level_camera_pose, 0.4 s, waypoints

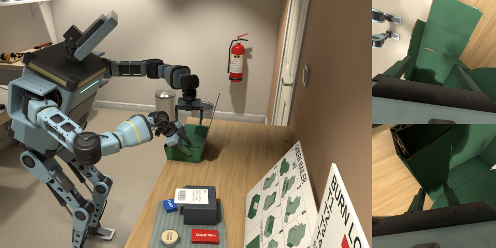R 16 697 1144, 63 76 16, 17 -33 93, 45. L 15 668 1354, -2 100 -1, 100 2 -10, 110. Base. Camera 1605, 0 45 89, 100 0 0
R504674536563576516517467593045 L504667588498600499600502490110 B500500500

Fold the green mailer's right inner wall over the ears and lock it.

R503675536563576516517467593045 L504667588498600499600501491110
